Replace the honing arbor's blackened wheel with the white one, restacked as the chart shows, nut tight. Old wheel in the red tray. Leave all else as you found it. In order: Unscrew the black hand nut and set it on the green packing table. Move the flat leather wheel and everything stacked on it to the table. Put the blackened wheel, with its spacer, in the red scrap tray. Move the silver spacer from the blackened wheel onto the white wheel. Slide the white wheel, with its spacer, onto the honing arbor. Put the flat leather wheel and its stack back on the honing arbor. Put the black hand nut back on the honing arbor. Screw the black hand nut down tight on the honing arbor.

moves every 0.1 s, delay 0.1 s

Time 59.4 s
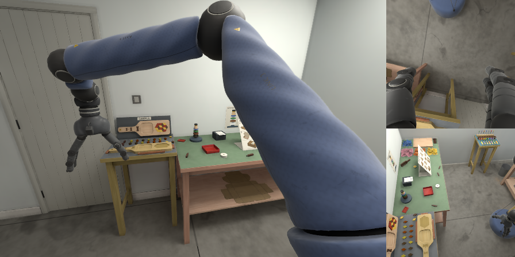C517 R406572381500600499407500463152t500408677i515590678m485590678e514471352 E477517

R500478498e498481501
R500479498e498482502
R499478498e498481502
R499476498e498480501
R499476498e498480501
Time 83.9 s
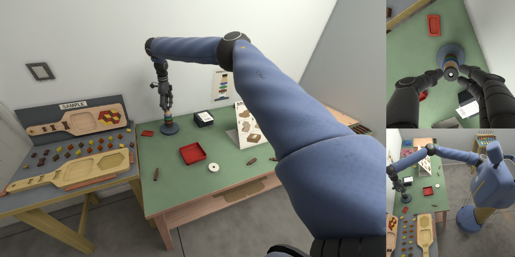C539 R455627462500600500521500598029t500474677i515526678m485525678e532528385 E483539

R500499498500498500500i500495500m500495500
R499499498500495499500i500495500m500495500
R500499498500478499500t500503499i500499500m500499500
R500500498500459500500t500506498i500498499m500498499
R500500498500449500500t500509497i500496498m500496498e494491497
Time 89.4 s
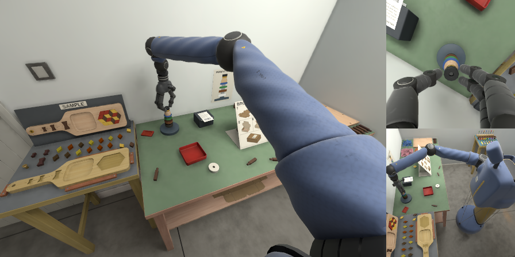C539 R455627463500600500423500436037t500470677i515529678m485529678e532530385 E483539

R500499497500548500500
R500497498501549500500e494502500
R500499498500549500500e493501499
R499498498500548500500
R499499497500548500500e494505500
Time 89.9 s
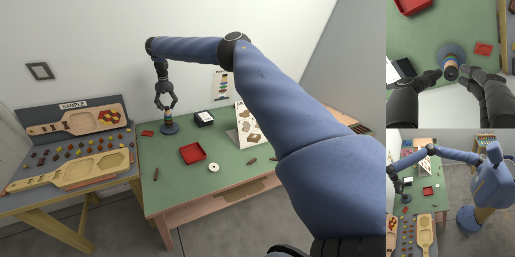C539 R455627463500600500402500519037t500470677i515529678m485529678e531530385 E483539

R500499498501548500500e495503500
R500498498501548500500e494502500
R499498497500548500500e494503499
R499499498500549501500e494503500
R499499498500549500500
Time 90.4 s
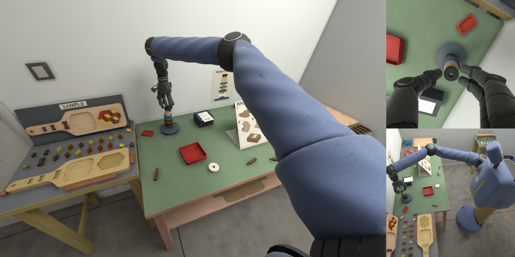C539 R455627462500600500460500592037t500470677i515529678m485529678e532529385 E483539

R499499498500548500500e494507500
R498498498501548500500e494504500
R499497499501543500500e495501499
R500498498500525500500
R500499498500508500500
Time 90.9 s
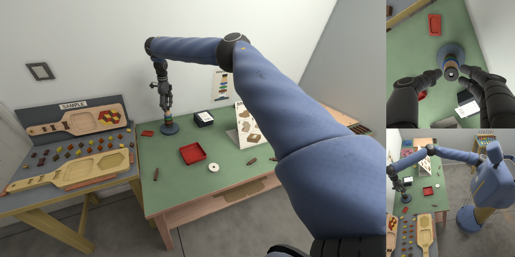C539 R455627462500600500531500595037t500470677i515529678m485529678e531530385 E483539

R499499498
hold
hold
Rt500502500i500498500m500499500
R499499499500499500500t500505500i500495500m500495500e494499498
R499499499500498500500e493498498
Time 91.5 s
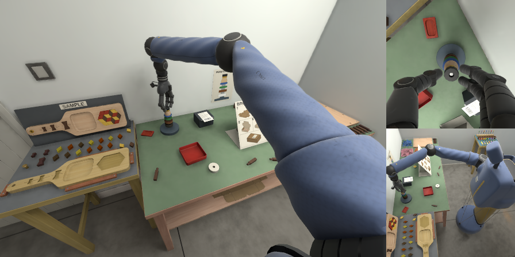C539 R455627462500600500532500595031t500473677i515527678m485527678e531529385 E483539

R499498498500498500500t500505500i500495500m500495500
R500499498500498500500t500505500i500495500m500495500
R500499498500495500500t500501500i500495500m500495500
R500499499500478500500t500499500i500499500m500501500
R500500498500459500500t500504498i500498499m500499499
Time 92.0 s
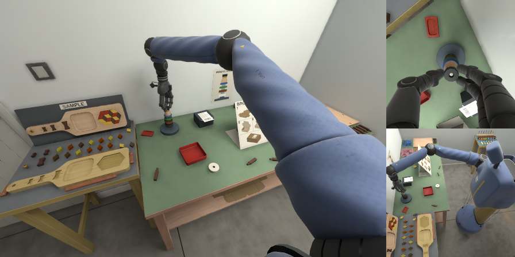C539 R455627462500600500518500598026t500474677i515522678m485523678e531528384 E483539

R500501498500449500500t500508498i500497499m500497499e493491497
R500501498500447500500t500510497i500495498m500495498
R500500499500447500500m500495499
R500500500500447500500e491489495
R500500500500447500500i500495499
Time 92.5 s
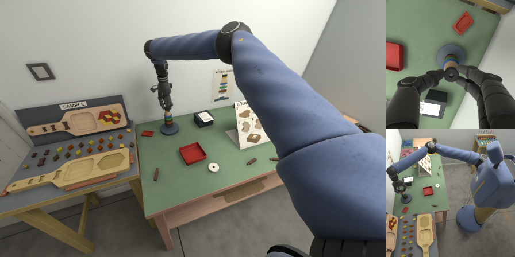C539 R455628462500600500424500565024t500476676i515522677m485522678e529520383 E483539

R499500500500447499500
R499500500500447500500
R499500500500447500500e490488494
R499500500501446500500
R499500500501446500500
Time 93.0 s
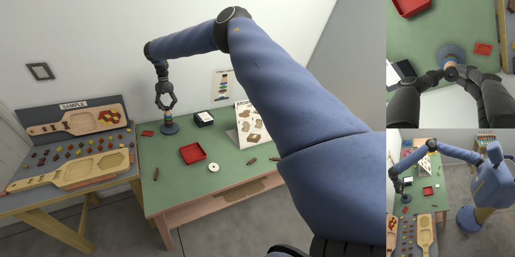C539 R455628463500600500403500474024t500476676i515521678m485522678e526512380 E483539

R498500500500447500500e486488493
R498500500500447500500
R498499499500447500500
R497500499500447500500
R497500499500449500500
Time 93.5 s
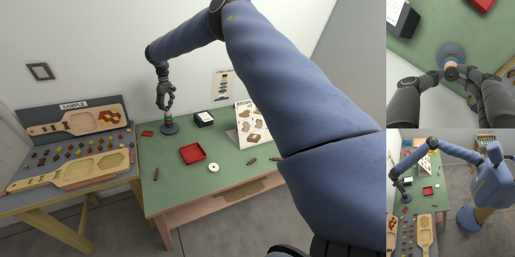C539 R455628463500600500465500406024t500476676i515522678m485523678e521503375 E483539

R497500498501450500500
R498500498501451500500
R498500498500450500500
R498500498500450500500
R498500497500449500500
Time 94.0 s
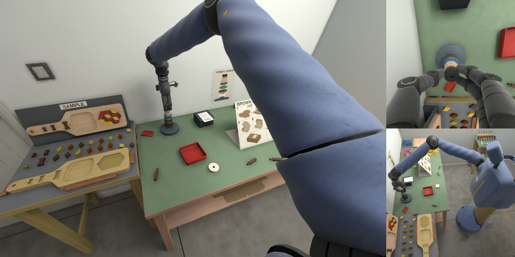C539 R455628463500600500544500410024t500476676i515522678m485523678e519501374 E483539

R498500497500449500500
R498500497500449500500
R498500497500450500500
R499500497500450500500
R499500497500449499500
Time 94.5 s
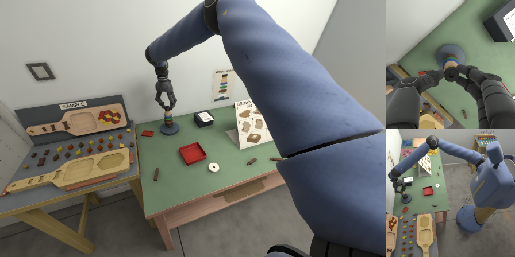C539 R455628463500600500598500480024t500476676i515522678m485523678e519501374 E483539

R499500497500449500500
R500499497500450500500
R500499497500450500500
R500498497500456500500t500505499i500496499m500497499e500509504
R500498498500474500500t500501500i500499500m500499500
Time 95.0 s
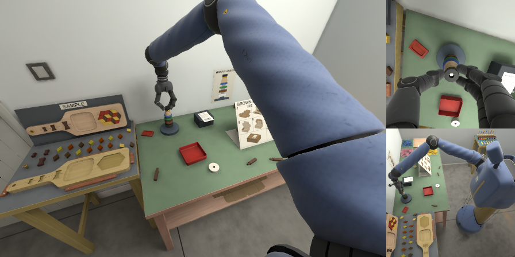C539 R455627462500600500577500564024t500476676i515522678m485523678e520500374 E483539

R500498498500491500500t500499500i500501500m500501500e500511504
Rt500498500i500503500m500503500
R500498498500507500500t500497500i500504500m500504500
R499498499500526500500t500495500i500506500m500505500
R499498499500544500500
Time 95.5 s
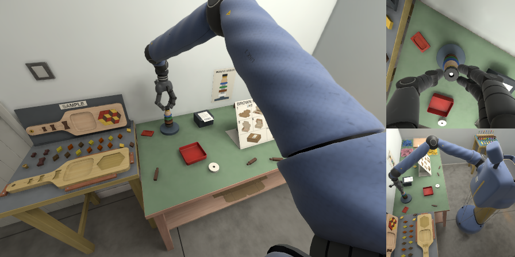C539 R455627462500600500582500558032t500472677i515526678m485527678e522503375 E483539

R499499499500552500500
R499500499500553500500
R499499499500553500500
R499499499500553500500
R500498499500553500500
